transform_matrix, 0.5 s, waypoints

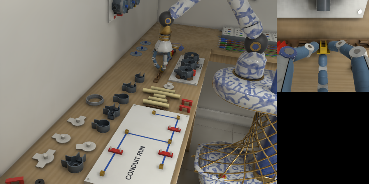R 501 99 40, 0 0 -100, 52 86 0, 20, tips 0 -17 147, 17 10 147, -16 9 147. Base. Camera 255 1476 655, 22 -84 -49, -96 -28 5
matrix: -0.857 0.515 0.003 0.501 0.515 0.857 0.003 0.099 -0.001 0.004 -1.000 0.040; gripper: 0.020; thumb: 0.000 -0.017 0.147; index: 0.017 0.010 0.147; middle: -0.016 0.009 0.147
base: 0.000 0.000 0.000

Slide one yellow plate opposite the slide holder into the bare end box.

matrix: -0.856 0.516 0.004 0.501 0.516 0.856 0.003 0.099 -0.002 0.004 -1.000 0.040; gripper: 0.008; thumb: 0.000 -0.012 0.147; index: 0.014 0.008 0.147; middle: -0.006 0.004 0.146
